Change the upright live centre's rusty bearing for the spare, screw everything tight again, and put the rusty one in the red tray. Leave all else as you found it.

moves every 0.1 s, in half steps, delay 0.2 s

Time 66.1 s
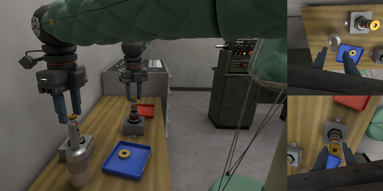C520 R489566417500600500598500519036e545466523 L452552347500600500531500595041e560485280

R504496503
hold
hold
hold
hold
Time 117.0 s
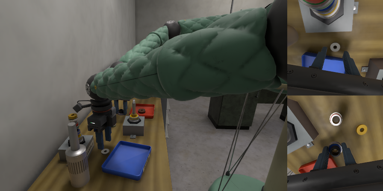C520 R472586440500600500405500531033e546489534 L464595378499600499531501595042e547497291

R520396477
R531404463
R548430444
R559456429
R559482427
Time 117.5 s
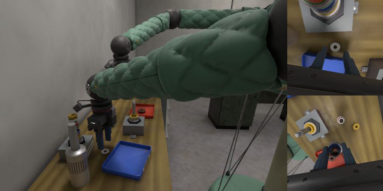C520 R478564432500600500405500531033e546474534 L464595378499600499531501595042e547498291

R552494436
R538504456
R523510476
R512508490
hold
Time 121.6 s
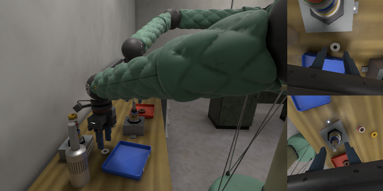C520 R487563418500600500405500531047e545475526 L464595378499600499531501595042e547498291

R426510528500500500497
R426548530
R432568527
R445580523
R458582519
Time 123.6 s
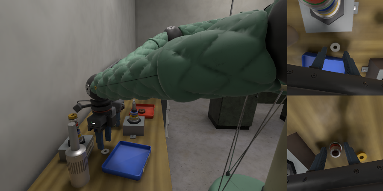C520 R463604427500600500405500531044e545502514 L464596378499600499531501595042e547498291

hold
R504496503500500500460
R504498501500500500460
R502498500500500500460
R502498500500500500490
R502498502500500500490
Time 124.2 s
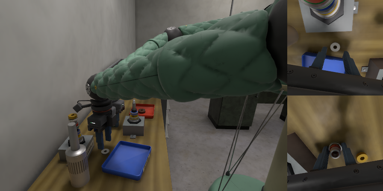C520 R463604427500600500405500531030e545503513 L464595378499600499531501595042e547498291

R504498503500500500490
hold
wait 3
R504474501
R502446500
R502416502
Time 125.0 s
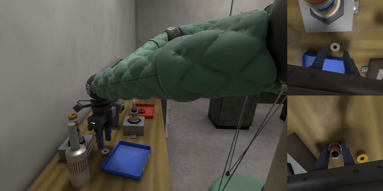C520 R463603427500600500405500531030e545502514 L464596378499600499531501595042e547498291

R506398501
R508388499
R515388497
R528394493
R545406486
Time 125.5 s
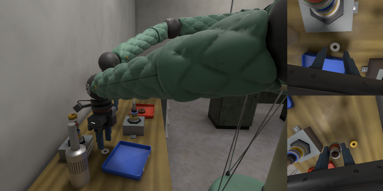C520 R464577426500600500405500531030e544486520 L464595378499600499531501595042e547498291

R569428476e501458506 Le490508510
R586454472e501468504
R586478470
R574494474
R556506481
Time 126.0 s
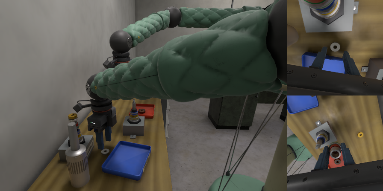C520 R481562420500600500405500530030e545473526 L464595378499600500531501595042e547498291

R534510490
R519508495
hold
hold
hold
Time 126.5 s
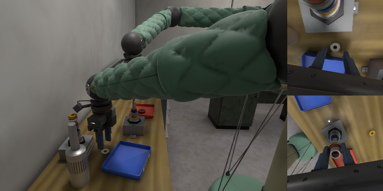C520 R489564417500600500405500531030e545474526 L464595378499600499531501595042e547498291

hold
R504500503
R504506503
R504520503
R502534500
R504546501
R502548500
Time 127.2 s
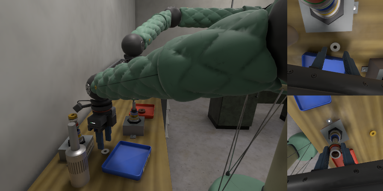C520 R489567417500600500405500531030e545476526 L464595378499600499531501595042e547498291

R502536500
R504520501
R504506503
hold
hold
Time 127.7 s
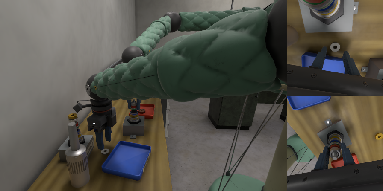C520 R489577417500600500405500531030e544481525 L464595378499600499531501595042e547498291

hold
R502500500500500500514 L502514500500500498500
R502498500 L502532500
L502536500
R504494503 L500528500500498500500
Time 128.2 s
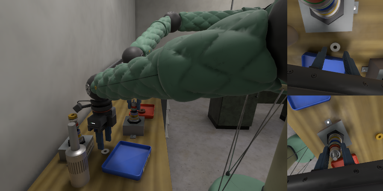C520 R489577417500600500405500531031e544482525 L464599378500600500531500595042e546499292

R504470501 L502516500
R502444502 L504506503500500500460
R492426509500494502500 L504498503500500500460
R481426517500486500500 L504496501500500500460
R461448528500476500500 L502496500500500500472
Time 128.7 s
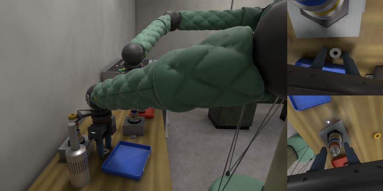C520 R488568418500600500404500529044e545476527 L464604378501600500531500595029e546501293

R447480535500468500500
R440502540500464500500
R440512540500464500497
R442538541500464500500
R444566539500464502500
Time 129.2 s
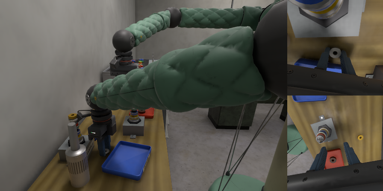C520 R476563425500600500400500505044e545477528 L464604378501600500531500595028e546501293

R449584536500466502500
R449588536500468502500
R447588535500468502500
R447584537500466502500
R456562531500470502500
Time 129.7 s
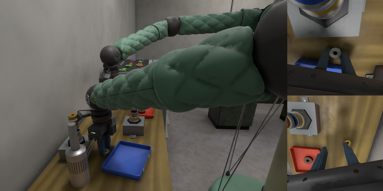C520 R461582435500600500404500473041e545493524 L464604378501600500531500595028e546501293

R465544524502478502500
R483518513502488502500
R497504506
hold
hold
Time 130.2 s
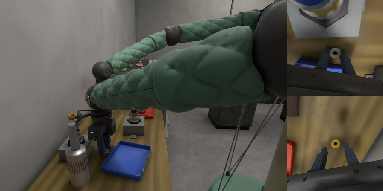C520 R451596441500600500411500454041e545501520 L464604378501600500531500595028e546501293

L504472503
L507446507
L515420521
R504496501 L526408537
L535404553e489480506
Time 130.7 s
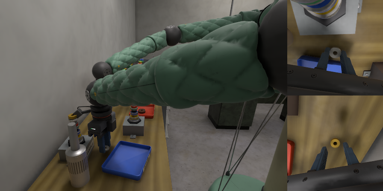C520 R451596441500600500411500455041e545500520 L465597379501600500531500595028e547499291

L542414562e479482517
L543416566
L543420566
L545424569
L548430571
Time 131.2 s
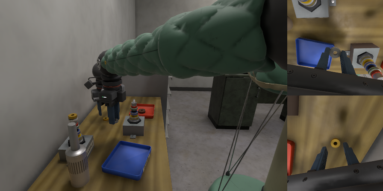C520 R451596441500600500411500455041e545501520 L475572396500600500530500595028e545493292

L552452576
L553476580e460502542
L542500564
L529508544
L517510519
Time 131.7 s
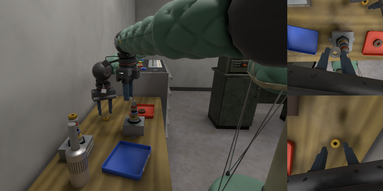C520 R451596441500600500411500455041e545501519 L487562414500600500531500595028e537492300

hold
hold
hold
L501498504
L501504506
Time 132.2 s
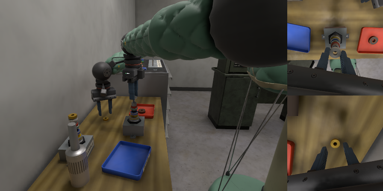C520 R451596441500600500411500455041e545501519 L489564417501600500530500595028e536493301

L503514505
L504520501
L502518500
L502524498
hold
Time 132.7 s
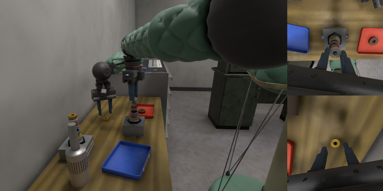C520 R451595441500600500411500455041e545501519 L489566417500600500531500595028e536494302

hold
L504520499
hold
hold
L504506501
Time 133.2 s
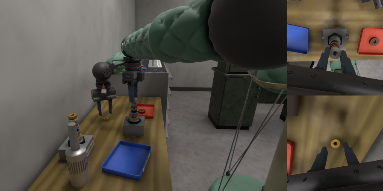C520 R451596441500600500411500455041e545501519 L489567417501600500531500595028e536495302

L504500501
L504496501501500504500
L506494501503500509500
L506494501505500515500
L504496501506500521500
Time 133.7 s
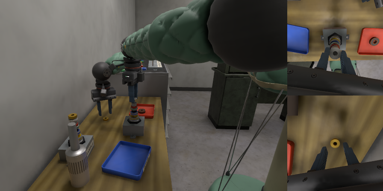C520 R451596441500600500411500455041e545501519 L489567417498600501531500595028e537495301

L504498501508500524500
L502500502508500524500
L502502502507500519500
L502504502504500513500
L502502502503500509500
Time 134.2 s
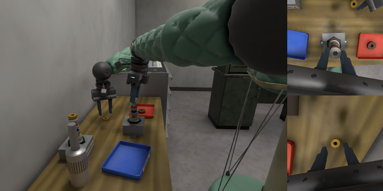C520 R451595441500600500411500455041e545501519 L489568417479598507531500595028e542495296

hold
L502496502500500500500
hold
hold
L504500503501500504500
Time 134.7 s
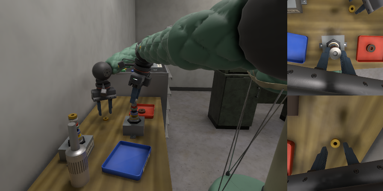C520 R451596441500600500411500455041e545501519 L489568417476597508530500595028e542496295

L504504503503500509500
L502506502503500509500e500504500
L502506502
hold
L504502503500500502500
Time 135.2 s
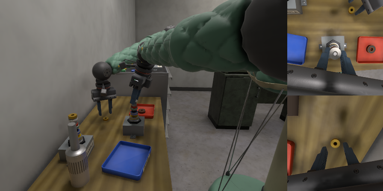C520 R451596441500600500411500455041e545501519 L489570417472595509530500595028e543496294

hold
hold
hold
R502514500 L502500502500500498514
R502530500 L502498502
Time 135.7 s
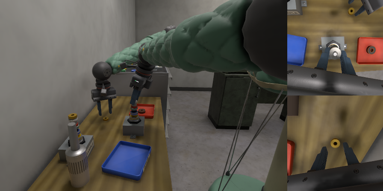C520 R451596441500600500411500455041e545501519 L489570417470595509530500595028e543496294

R502536500 L502496502
R502526502 L504490501
R504516501 L504470501
R504506501500500500460 L502444498
L495422485498494500500
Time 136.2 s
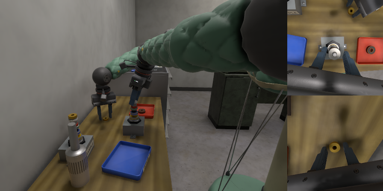C520 R451603441500600500411500455041e546506517 L489569417471595510530500595042e543495294

L486416465499488496500e510468488
L470438438497480491500
L458470415498474489497
L452490402498470487500
L452496402498468487500
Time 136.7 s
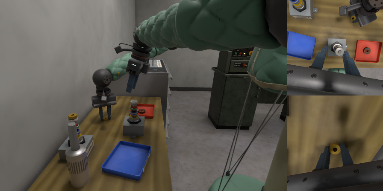C520 R451604441500600500411500455026e546506516 L484553408475597505520500598042e549489288

L451498400498468487500
R504496503 L452496402500468488500e519496485
L454496405500468490500e514492488
L454496405500468490500
L452496402500468488497
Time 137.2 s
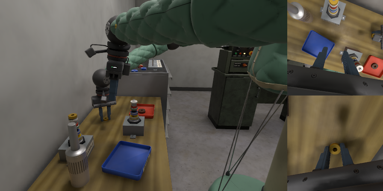C520 R451604441500600500411500455026e546506516 L469552379487599499488499599039e557486282

L452498402502468488500
L453498407504470489500
L455496411504472490500
L467494433503478492500
L479494456501484496500
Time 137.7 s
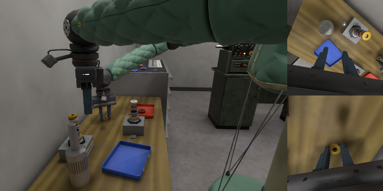C520 R451604441500600500411500455026e546506517 L455553353498600500461500592036e560486279

L493496481
L499496496
L502496502500500500500
hold
hold
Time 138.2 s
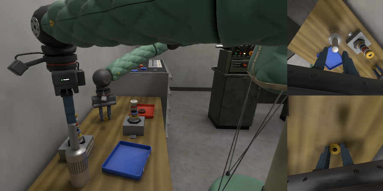C520 R451604441500600500411500455026e546506517 L452552347500600500454500589036e560486279

R506472499500498500500 L504496501
R513446494500494500500
R527422486500486500500e496460501
R542410479500476500500
R550398472500470500500
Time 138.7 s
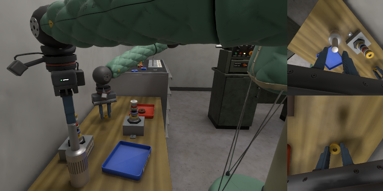C520 R454595439500600500413500450026e545500520 L452552347500600500454500589036e560486279

R552404471498470500500
R550404468498468500500
R552406469500468498500
R557418467500466498500
R557436467500466498500
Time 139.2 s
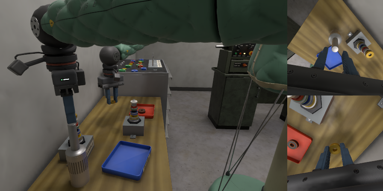C520 R465572432499600500429499430026e545483528 L452552347500600500454500589036e560486279

R559464466500464500500
R561482464500464500500
R563496464500464500500
R559498466500464500500
R550506470500470498500
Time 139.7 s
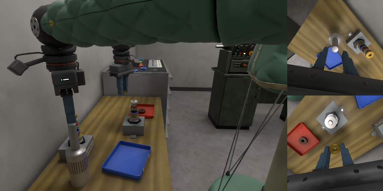C520 R481562422499600500458500409026e545477529 L452552347500600500454500589036e560486279

R541510477500476498500
R522508488
R511500498498496500500
hold
hold
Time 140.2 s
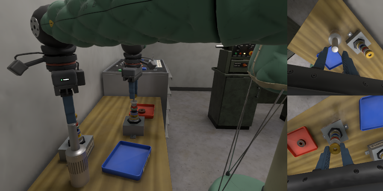C520 R489564417500600500474500403026e545478528 L452552347500600500454500589036e560486279

R502500502
R502504502
R502506500
R502506500
R502506500
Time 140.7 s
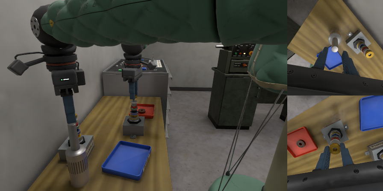C520 R489565417500600500474500403026e545479528 L452552347500600500454500589036e560486279

R502506502
hold
hold
hold
R502500502500546500500e497504483 L502496502500454500500
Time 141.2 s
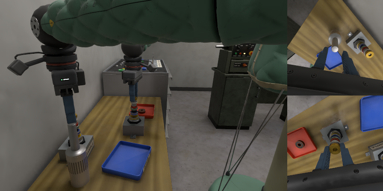C520 R489566417500600500474500403026e545480528 L452552347500600500454500589036e560486279

R502500502500592500500 L502496502500408500500
R502502502500612500500 L502496500500388500500
R502502502500616500500 L504496501500386500500e486504510
R502502502500616500500 L504496501500392500500
R502502502500614500500 L502496502500408500500
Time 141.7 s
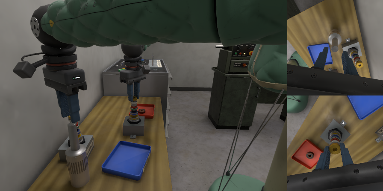C520 R489566417500600500422500437026e545478527 L452552347500600501410500544036e560486279

R502502502500616500500 L502496502500442500500
R502502502500616500500e497502481 L502496502500478500500
R502502502500614500500 Le486502510
R502502502502616500500
R502502502500616500500
